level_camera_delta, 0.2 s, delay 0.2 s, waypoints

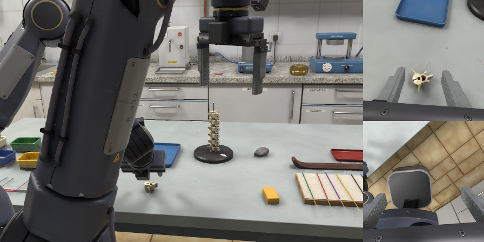R 87 142 639, 0 100 0, 74 0 -68, 110. L -104 439 867, 4 68 73, 100 0 -5, 53. Camera 506, -1 32 95, 100 3 0

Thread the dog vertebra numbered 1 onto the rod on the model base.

R499500501 L504504499500481500500
